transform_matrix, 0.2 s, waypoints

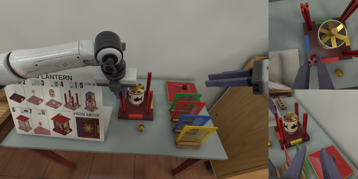R 492 -300 241, 50 64 -59, 79 -61 0, 36. L 474 56 166, 26 -2 -97, -5 -100 0, 17. Base. Head 0 47. Camera 150 0 550, 69 0 -73, 0 -100 0
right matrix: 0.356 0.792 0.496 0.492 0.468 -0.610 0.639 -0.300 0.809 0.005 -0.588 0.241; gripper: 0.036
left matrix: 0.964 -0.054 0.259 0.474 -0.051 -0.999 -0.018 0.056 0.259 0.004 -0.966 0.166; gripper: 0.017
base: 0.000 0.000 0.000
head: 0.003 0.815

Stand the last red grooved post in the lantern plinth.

left gripper: 0.033
head: 0.001 0.815
